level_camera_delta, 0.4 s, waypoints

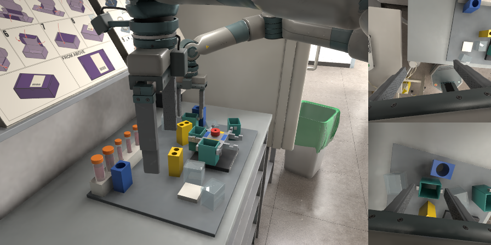R 13 497 1062, 0 100 0, 96 0 -30, 80. L -44 253 430, 0 100 0, 16 0 99, 128. Base. Camera 1484, -1 45 89, 100 2 0

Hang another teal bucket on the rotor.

R501500500500500500486 L500500500500500500500 B500500500
